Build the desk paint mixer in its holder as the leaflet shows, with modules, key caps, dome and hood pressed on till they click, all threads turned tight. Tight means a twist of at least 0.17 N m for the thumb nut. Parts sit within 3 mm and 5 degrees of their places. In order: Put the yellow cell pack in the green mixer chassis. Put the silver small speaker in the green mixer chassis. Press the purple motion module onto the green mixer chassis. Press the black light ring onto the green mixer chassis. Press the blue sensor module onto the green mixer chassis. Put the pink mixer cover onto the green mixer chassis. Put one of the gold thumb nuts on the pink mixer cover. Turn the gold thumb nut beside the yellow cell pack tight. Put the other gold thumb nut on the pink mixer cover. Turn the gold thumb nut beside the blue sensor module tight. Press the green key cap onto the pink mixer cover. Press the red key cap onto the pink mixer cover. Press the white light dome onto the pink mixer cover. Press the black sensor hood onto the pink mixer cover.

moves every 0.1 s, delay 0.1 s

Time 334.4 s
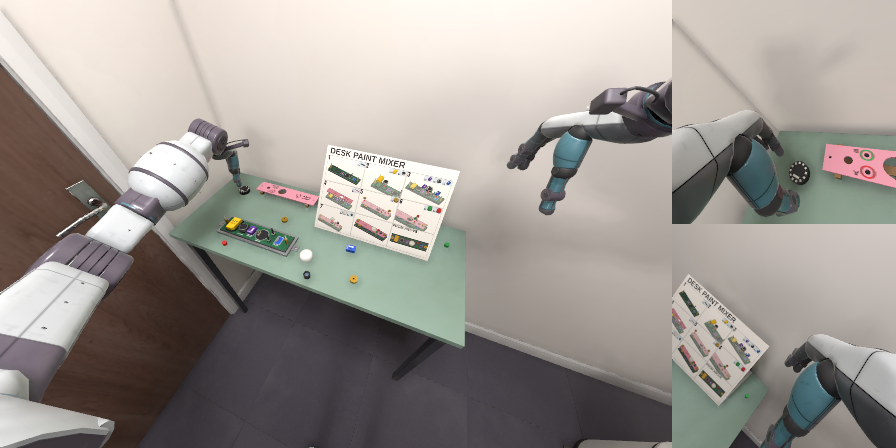C548 R599568342501600500517500599119t521486652i530630654m506630655e664562238 L401637443502600498534497406040t521484653i521400655m509446593e379595308 E509548

L498524502
L499514500
hold
L500502500
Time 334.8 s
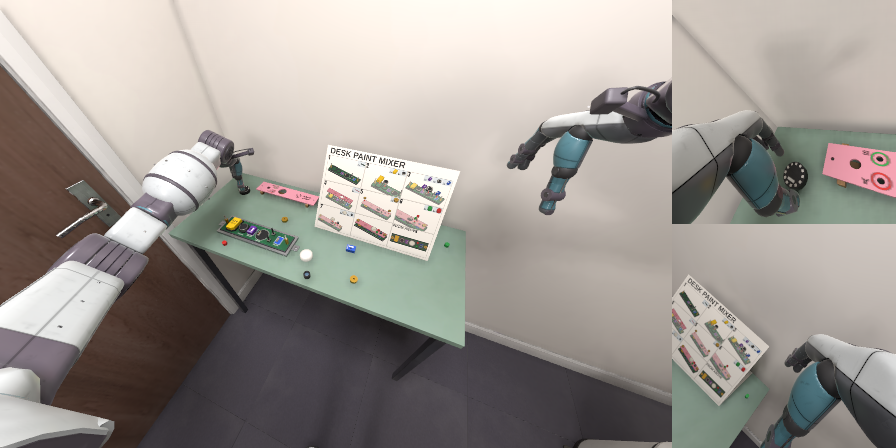C548 R600568342500600500517500599119t521486652i530630654m506630655e664562238 L400647446500600499537499407040t521484653i521400655m509446593e383598309 E509548

hold
hold
hold
hold
hold
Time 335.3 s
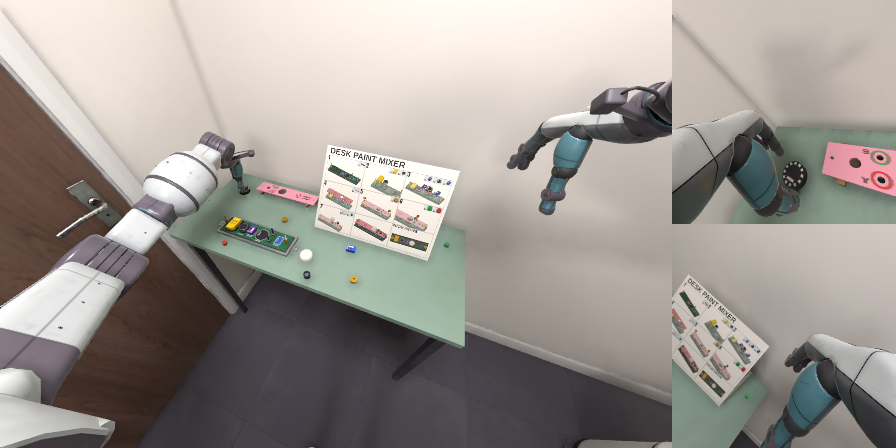C548 R600568342500600500517500599119t521486652i530630654m506630655e664562238 L400647446500600499537499407040t521484653i521400655m509446593e383598309 E509548

L500508503
L499516505501501500500
L500520505
L499516502e502501500
L500509501500501500500
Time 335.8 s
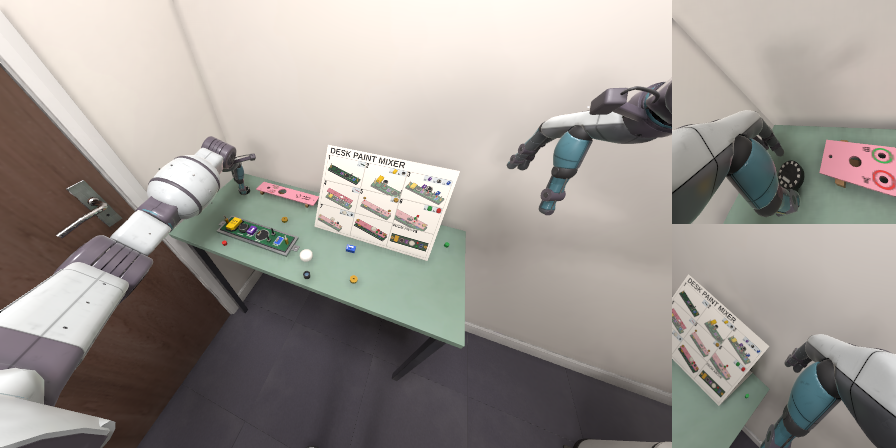C548 R599568342500600500517500599119t521486652i530630654m506630655e664562238 L400652447500600500537500407040t521484653i521400655m509446593e385599309 E509548

hold
hold
hold
hold
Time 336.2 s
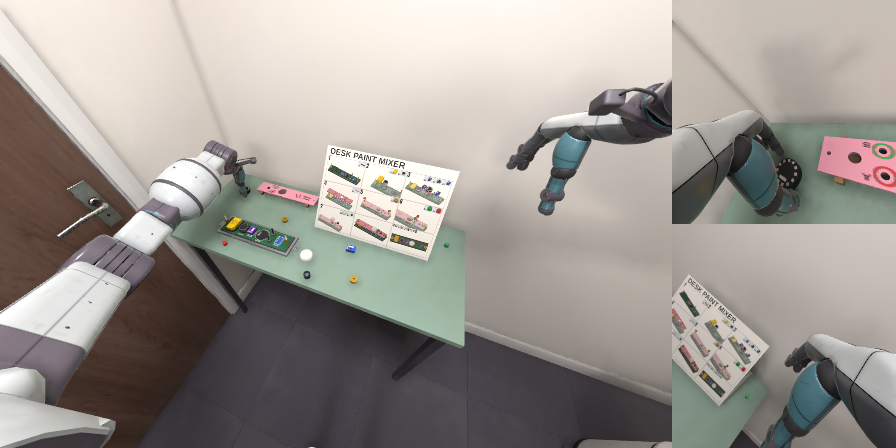C548 R600568342500600500517500599119t521486652i530630654m506630655e664562238 L400655447500600500536500407040t521484653i521400655m509446593e385599310 E509548

hold
Lt500497500i500502500
Lt500494500i500505500
Lt500491500i500509500
Lt500489500i501510500
Lt500501500i500502500
